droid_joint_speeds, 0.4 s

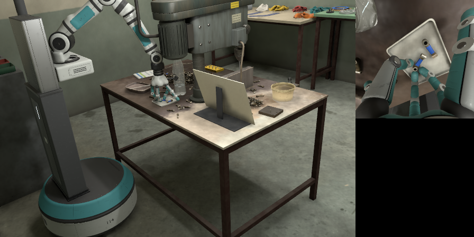R joints 34 47 107 0 26 146, 473 -279 18, 0 0 -100, -100 0 0, 20, tips 0 -18 146, 113 -37 129, 11 15 146, -10 14 146, -110 -35 132. Torso joints 660. Base. Camera -489 -1823 728, 51 75 -42, 80 -60 -9

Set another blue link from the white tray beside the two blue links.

[0.00, 0.00, 0.00, 0.00, 0.00, 0.00, 0.92, 0.000, 0.012, 0.002, 0.000, 0.000, 0.000, -0.006, -0.008, 0.002, 0.005, -0.008, 0.002, 0.000, 0.000, 0.000, 0.000, 0.000, 0.000, 0.000]
